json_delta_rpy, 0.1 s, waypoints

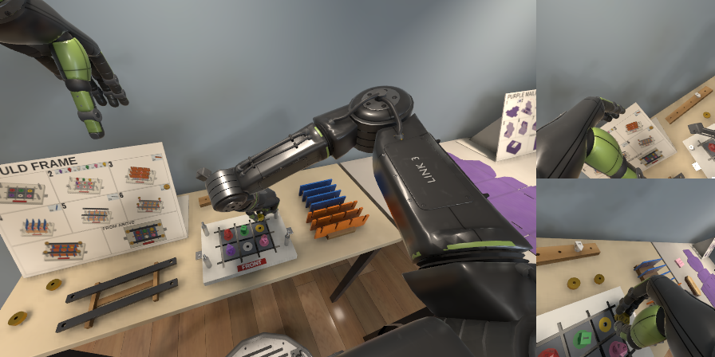R 429 -95 95, 0 1 -100, 58 -81 -1, 10, tips 16 34 124, 24 56 125, 6 63 125, -10 43 56, -22 42 51. L 443 129 424, 0 0 -100, -100 0 0, 96, tips 15 12 123, 21 -106 124, 4 -106 125, -13 -107 122, -28 -104 102. Base. Camera 102 -23 545, 70 -22 -68, -29 -96 0

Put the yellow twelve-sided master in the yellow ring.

{"right": {"position": {"x": 0.2, "y": 0.4, "z": -5.8}, "rotation": {"roll": 0.0, "pitch": 0.2, "yaw": 0.4}, "grip": 0.00, "thumb": {"thumb_x": -1.0, "thumb_y": 6.4, "thumb_z": -2.0}, "index": {"index_x": -0.9, "index_y": -0.9, "index_z": -0.6}, "middle": {"middle_x": 0.0, "middle_y": -5.5, "middle_z": -2.0}, "ring": {"ring_x": -0.2, "ring_y": 0.2, "ring_z": -0.4}, "little": {"little_x": 0.6, "little_y": -0.8, "little_z": -0.1}}, "left": {"position": {"x": 0.1, "y": -0.6, "z": -0.1}, "rotation": {"roll": 0.1, "pitch": 0.0, "yaw": 0.0}}, "base": {"forward": -0.3, "left": 0.2, "turn_left": 0.0}}
